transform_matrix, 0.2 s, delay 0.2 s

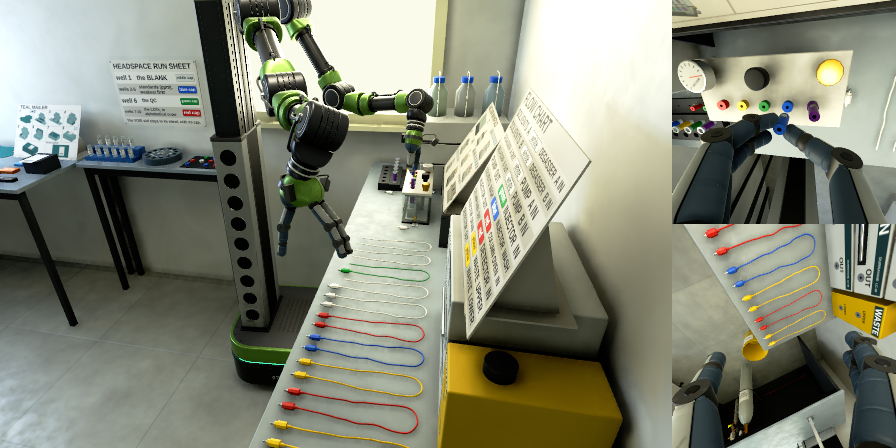R 341 -879 322, 17 -27 -95, 91 -33 26, 126, tips 0 -75 146, 12 74 147, -12 74 147. L 554 -81 189, -1 18 -98, -22 -96 -17, 7, tips 0 7 142, 12 -14 145, -12 -20 147. Base. Camera 499 -1583 757, -13 87 -47, 99 13 -3
right matrix: 0.382 0.909 0.169 0.341 0.905 -0.330 -0.269 -0.879 -0.189 0.256 -0.948 0.322; gripper: 0.126; thumb: 0.000 -0.075 0.146; index: 0.012 0.074 0.147; middle: -0.012 0.074 0.147
left matrix: 0.974 -0.225 -0.009 0.554 -0.219 -0.959 0.180 -0.081 -0.049 -0.173 -0.984 0.189; gripper: 0.007; thumb: 0.000 0.007 0.142; index: 0.012 -0.014 0.145; middle: -0.012 -0.020 0.147
base: 0.000 0.000 0.000

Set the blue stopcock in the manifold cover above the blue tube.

right matrix: 0.382 0.909 0.169 0.342 0.905 -0.330 -0.270 -0.879 -0.189 0.256 -0.948 0.322
left matrix: 0.992 -0.112 -0.059 0.559 -0.099 -0.977 0.187 -0.083 -0.079 -0.180 -0.981 0.174; gripper: 0.000; thumb: 0.000 0.001 0.139; index: 0.012 -0.005 0.141; middle: -0.012 -0.021 0.147
